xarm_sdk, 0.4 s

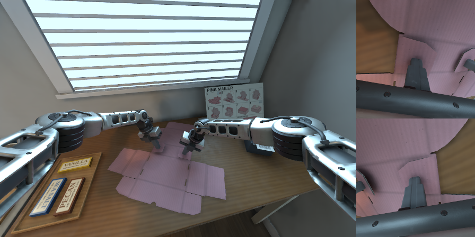R 534 -6 21, 6 34 -94, -16 -92 -34, 0. L 559 146 26, -6 -34 -94, -17 -92 34, 0. Base. Camera 126 5 546, 80 5 -59, 6 -100 0
right.set_servo_cartesian([534.2, -5.7, 20.8, -159.9, -0.1, -10.1])
right.set_gripper_position(0)
left.set_servo_cartesian([558.8, 145.5, 25.5, 159.9, 0.0, -10.2])
left.set_gripper_position(0)
base.move(0.0, 0.0, 0.0)

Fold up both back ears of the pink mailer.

right.set_servo_cartesian([534.0, -4.9, 16.3, -159.9, -0.1, -10.1])
left.set_servo_cartesian([559.9, 144.6, 16.5, 160.1, 0.0, -10.2])
